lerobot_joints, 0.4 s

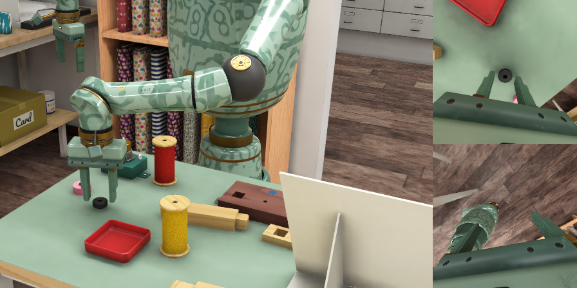R joints -23 108 -5 132 -119 63 -147, 295 -382 940, 0 0 -100, 0 -100 0, 110. L joints 58 26 -67 72 89 -101 118, 525 190 830, 0 0 -100, 73 -69 0, 43. Torso joints 373. Base. Camera 1044 1181 1432, -59 -70 -40, -77 63 3
{"right_j1.pos": -23.2, "right_j2.pos": 108.1, "right_j3.pos": -4.7, "right_j4.pos": 132.0, "right_j5.pos": -118.6, "right_j6.pos": 63.2, "right_j7.pos": -147.5, "right_grip.pos": 100, "left_j1.pos": 58.3, "left_j2.pos": 26.5, "left_j3.pos": -67.4, "left_j4.pos": 71.8, "left_j5.pos": 89.0, "left_j6.pos": -100.7, "left_j7.pos": 118.2, "left_grip.pos": 39, "t1.pos": 372.8, "forward.pos": 0.0, "left.pos": 0.0, "turn_left.pos": 0.0}

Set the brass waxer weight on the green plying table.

{"right_j1.pos": -23.2, "right_j2.pos": 108.1, "right_j3.pos": -4.7, "right_j4.pos": 132.0, "right_j5.pos": -118.6, "right_j6.pos": 63.2, "right_j7.pos": -147.5, "right_grip.pos": 100, "left_j1.pos": 60.3, "left_j2.pos": 29.1, "left_j3.pos": -68.2, "left_j4.pos": 81.8, "left_j5.pos": 94.1, "left_j6.pos": -107.3, "left_j7.pos": 118.4, "left_grip.pos": 42, "t1.pos": 372.8, "forward.pos": 0.1, "left.pos": -0.1, "turn_left.pos": 0.0}
